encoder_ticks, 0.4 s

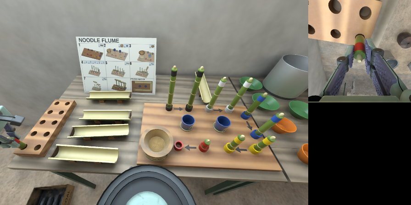R joints -108 102 82 101 90 94 97, 504 471 90, 0 23 -97, -100 0 0, 20. Torso joints 590. Base. Head -8 48. Camera 234 -11 518, 66 -9 -74, -14 -99 0
820,3207,2982,3194,3070,3116,3148,20,590,0,0,2048,1957,2595

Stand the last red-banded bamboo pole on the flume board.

805,3230,2948,3249,3036,3139,3104,0,590,0,0,2048,1957,2594
